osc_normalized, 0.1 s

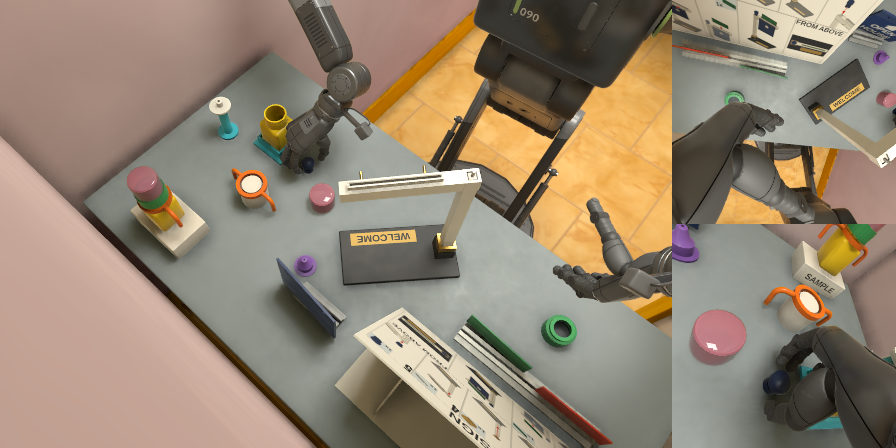R 395 -305 853, 0 0 -100, 89 -46 0, 44, tips 15 17 124, 24 76 126, 6 76 125, -10 40 66, -22 39 59. L 422 216 1166, -55 -70 -45, -45 -20 87, 96, tips 15 12 123, 21 -106 124, 4 -106 125, -13 -107 122, -28 -104 102. Base. Camera 852 111 1826, -34 -26 -90, -59 81 0

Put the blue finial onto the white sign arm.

[0.002, -0.005, -0.002, 0.000, 0.000, 0.000, 0.21, -0.001, 0.036, 0.000, 0.000, -0.037, 0.000, 0.000, -0.022, -0.001, 0.000, 0.000, 0.000, 0.000, 0.000, 0.000, 0.000, 0.000, 0.000, 0.000, 0.000, 0.000, -1.00, 0.000, 0.000, 0.000, 0.000, 0.000, 0.000, 0.000, 0.000, 0.000, 0.000, 0.000, 0.000, 0.000, 0.000, 0.000, 0.000, 0.000, 0.000]
